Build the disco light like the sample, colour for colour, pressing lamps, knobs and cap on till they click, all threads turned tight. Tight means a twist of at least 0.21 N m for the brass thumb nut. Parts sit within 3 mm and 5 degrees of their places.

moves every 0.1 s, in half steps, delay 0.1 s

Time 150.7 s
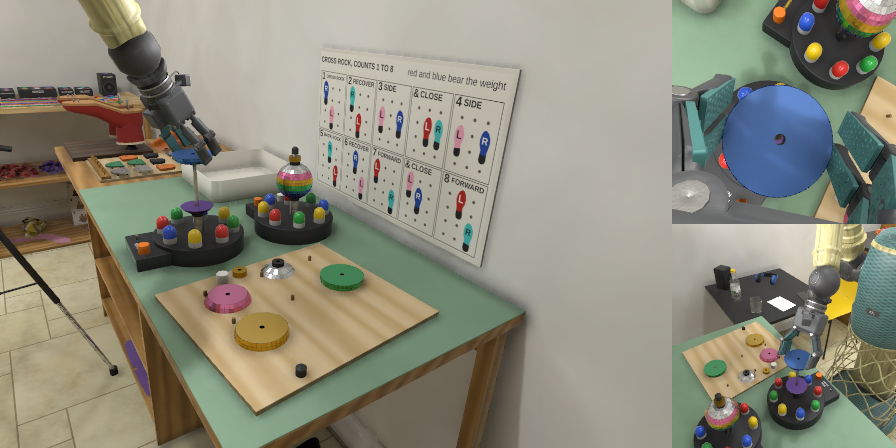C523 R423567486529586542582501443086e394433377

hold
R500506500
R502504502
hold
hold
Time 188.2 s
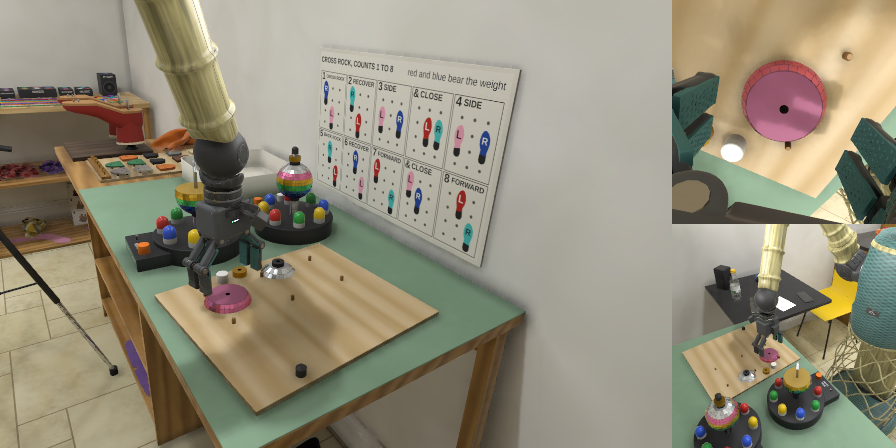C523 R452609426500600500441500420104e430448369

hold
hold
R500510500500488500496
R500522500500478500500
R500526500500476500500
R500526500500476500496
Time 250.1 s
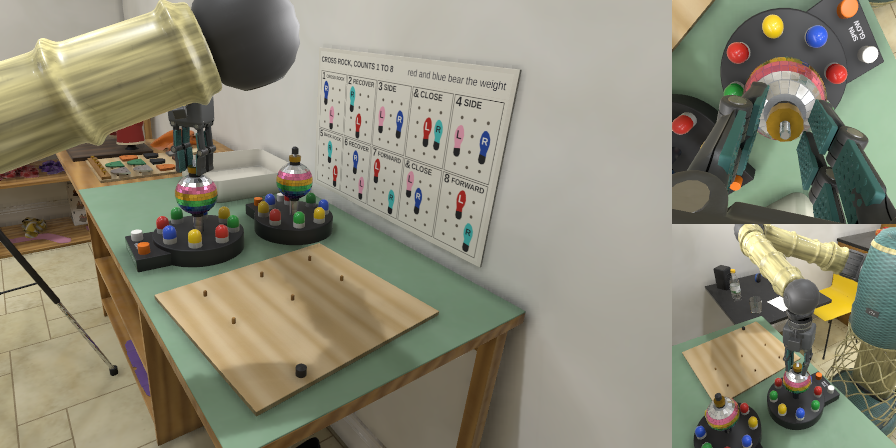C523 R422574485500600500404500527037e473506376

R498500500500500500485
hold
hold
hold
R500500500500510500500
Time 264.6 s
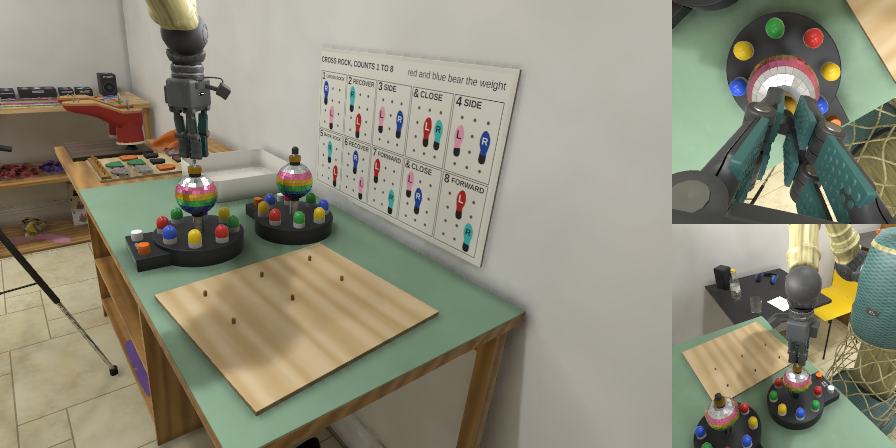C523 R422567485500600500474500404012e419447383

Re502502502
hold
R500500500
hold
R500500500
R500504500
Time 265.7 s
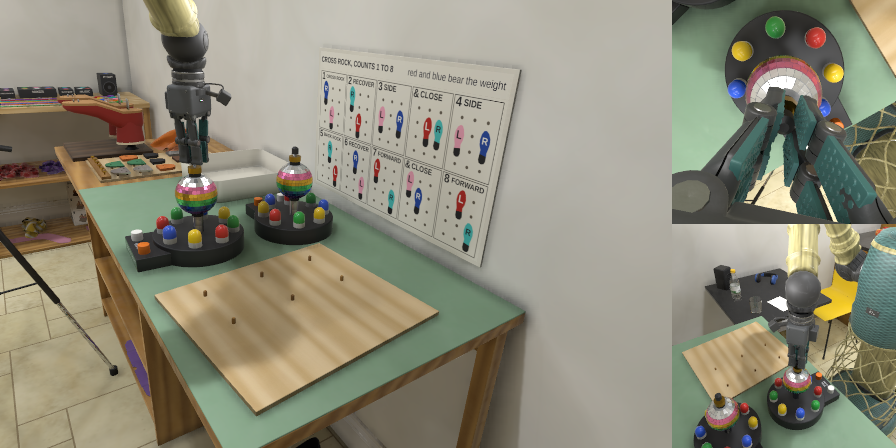C523 R422570485501600500474500404012e419447384

R502524500
hold
hold
R502510500
R502498500
R502496500
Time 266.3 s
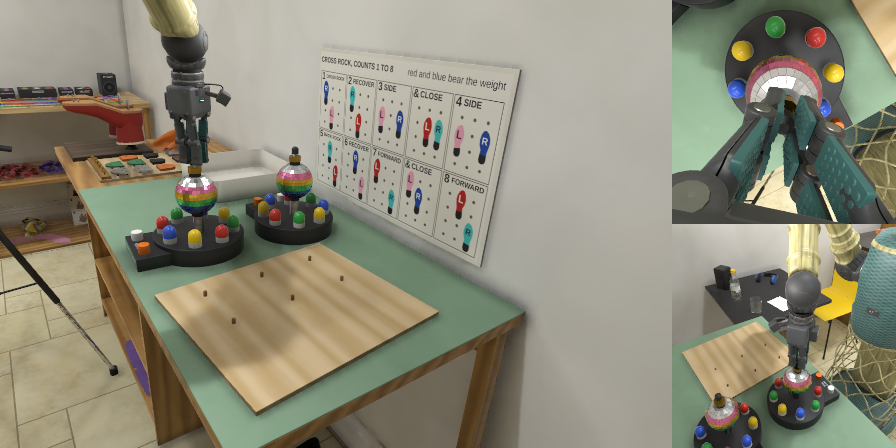C523 R422570485500600499474500404012e419447384

hold
hold
R500496500500500500519
hold
hold
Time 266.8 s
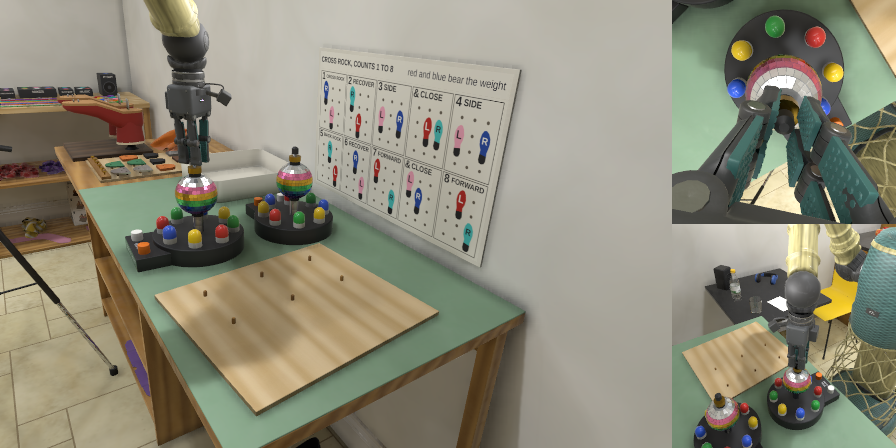C523 R422569485500600500474500404031e419447384

R500498500
R500486500
R500464500
R490446501500500500540
R474440507500500500540e485484481
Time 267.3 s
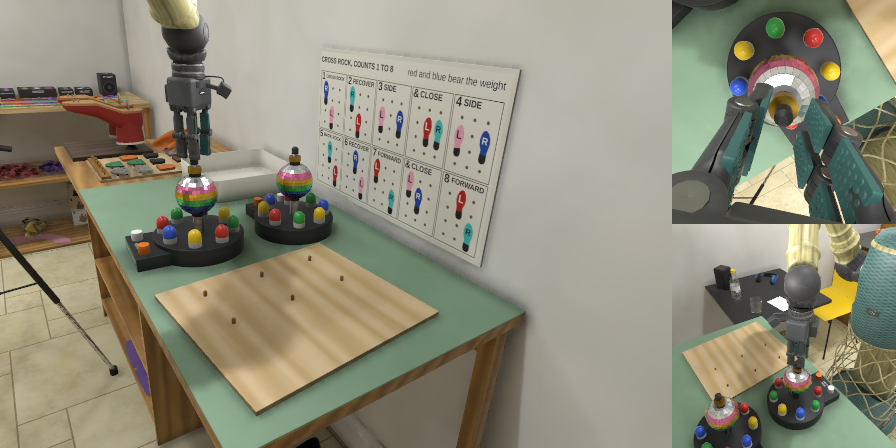C523 R421561485500600500474500404043e417445381

R463442510500500500540
R461442510500500500526
R468456508
R484478503
hold
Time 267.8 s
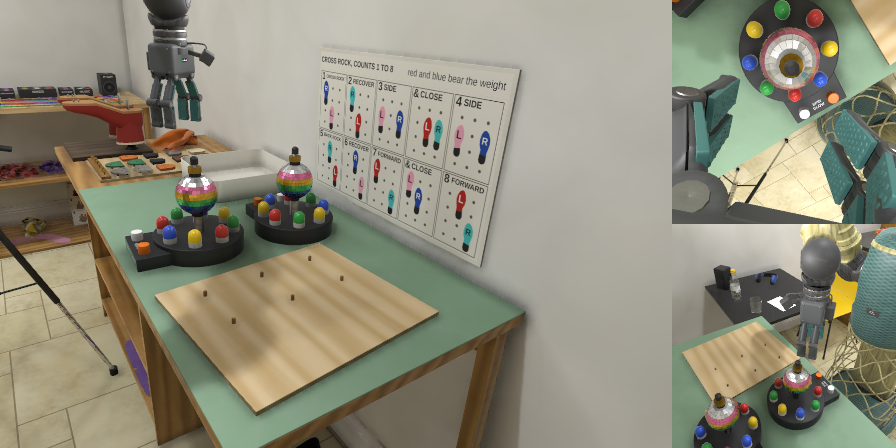C523 R413550487500600500474500404080e411441379

hold
hold
hold
hold
hold
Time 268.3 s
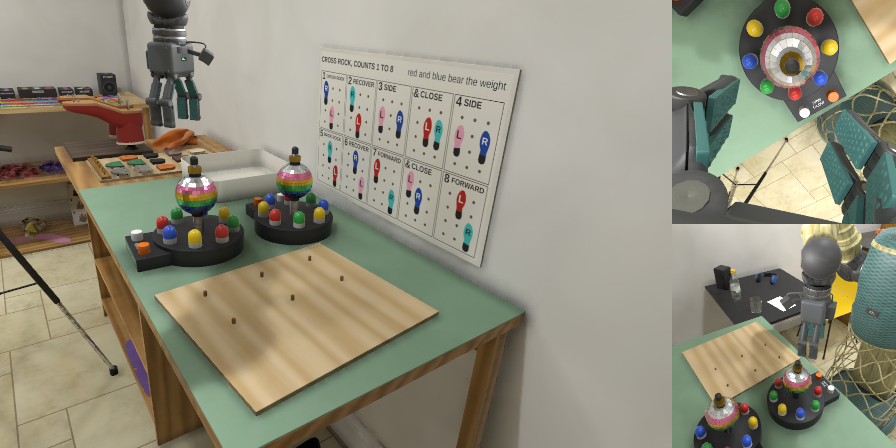C523 R414551487500600500474500403080e412441379

hold
hold
hold
hold
hold
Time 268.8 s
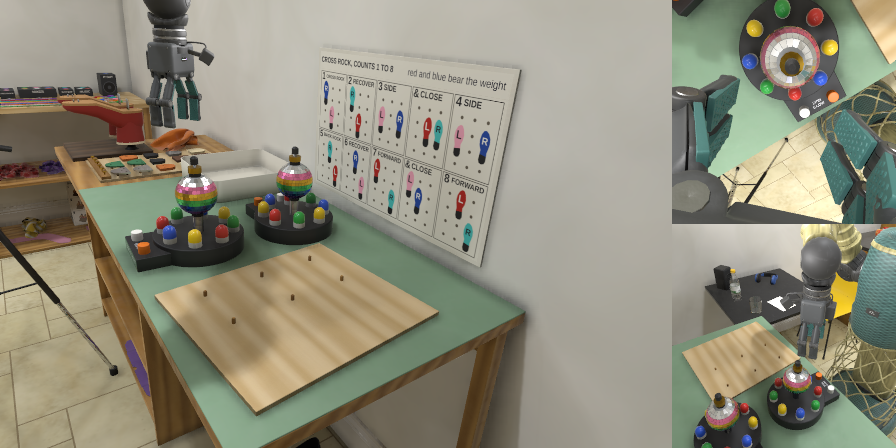C523 R414551487500600500474500403080e412441379

hold
hold
hold
hold
hold
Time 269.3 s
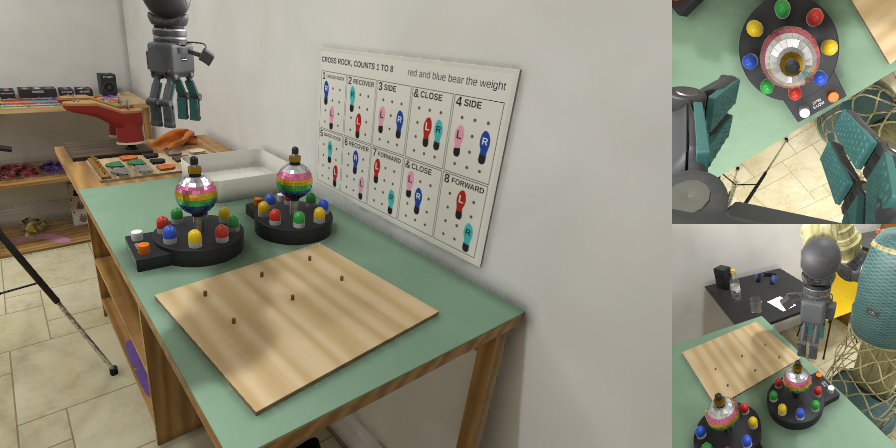C523 R414551487500600500474500403080e412441379

done
